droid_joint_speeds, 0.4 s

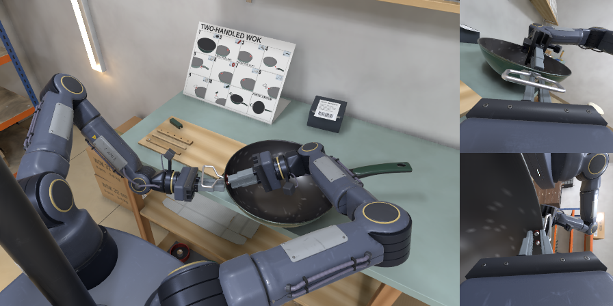R joints 36 73 55 81 -10 78 -14, 437 -50 85, -52 78 -35, -19 29 94, 14. L joints 36 69 28 124 102 47 -10, 416 -18 67, 42 -91 -1, -87 -41 26, 7. Torso joints 528. Base. Camera -97 -351 746, 64 38 -67, 51 -86 0

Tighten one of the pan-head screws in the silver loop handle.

[0.02, 0.04, 0.06, 0.02, -0.05, -0.02, -0.22, 0.94, 0.00, 0.00, 0.00, 0.00, 0.00, 0.00, 0.00, 0.96, 0.000, 0.000, 0.000, 0.000]
